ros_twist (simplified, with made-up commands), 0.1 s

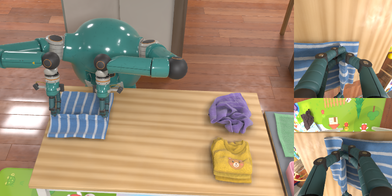R 474 -156 844, 32 0 -95, -95 -3 -32, 0, tips 0 -5 145, 12 3 147, -12 4 147. L 469 55 844, 33 1 -94, 94 2 33, 0, tips 0 3 144, 12 -1 145, -12 -4 147. Base. Camera 1584 292 1993, -73 -3 -68, -6 100 2

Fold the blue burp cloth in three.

right_twist: {linear: {x: 0.000, y: 0.000, z: 0.000}, angular: {x: 0.00, y: 0.00, z: 0.00}}
right_gripper: {position: 0.000}
right_thumb: {thumb_x: 0.000, thumb_y: 0.000, thumb_z: 0.000}
right_index: {index_x: 0.000, index_y: 0.000, index_z: 0.000}
right_middle: {middle_x: 0.000, middle_y: 0.000, middle_z: 0.000}
left_twist: {linear: {x: 0.000, y: 0.000, z: 0.000}, angular: {x: 0.00, y: 0.00, z: 0.00}}
left_gripper: {position: 0.000}
left_thumb: {thumb_x: 0.000, thumb_y: 0.000, thumb_z: 0.000}
left_index: {index_x: 0.000, index_y: 0.000, index_z: 0.000}
left_middle: {middle_x: 0.000, middle_y: 0.000, middle_z: 0.000}
cmd_vel: {linear: {x: 0.000, y: 0.000}, angular: {z: 0.00}}
